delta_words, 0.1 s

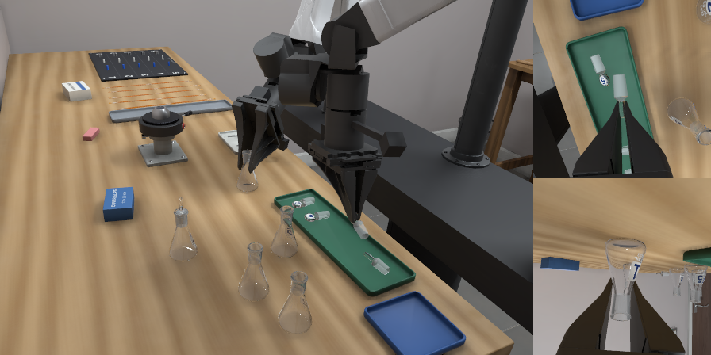R -20 370 737, -42 50 -76, 86 -3 -50, 20. L 141 340 537, 4 99 -15, -95 -1 -32, 5. Camera 417, 2 47 88, 100 -4 0

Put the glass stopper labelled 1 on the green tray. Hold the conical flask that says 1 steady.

R right 0 close 4 L right 11 down 17 near 11 tipnear 5 tipright 2 close 5
